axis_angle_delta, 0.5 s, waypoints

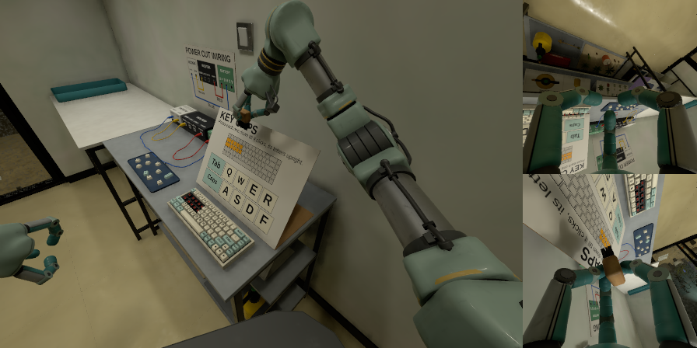R 677 -144 310, 44 29 -85, 32 83 45, 14, tips 0 -13 143, 20 12 146, -7 -4 141. L 482 329 135, 55 -4 -84, 7 100 -1, 25, tips 0 21 133, 18 -10 133, -17 -10 133. Base. Camera 109 -23 535, 77 -23 -60, -28 -96 0

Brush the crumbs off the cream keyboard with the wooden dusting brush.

right position: -1.5 11.4 -11.7; rotation: -0.16 0.05 0.99 7.2; gripper: 0.0; thumb: 0.0 1.4 -0.7; index: -2.6 -2.3 -1.9; middle: 2.1 -0.3 -1.4
left position: 0.0 0.0 0.1; rotation: 0.99 -0.14 0.01 0.1; thumb: 0.0 0.0 0.0; index: 0.0 0.0 0.0; middle: 0.0 0.0 0.0
base: 0.0 0.0 0.0
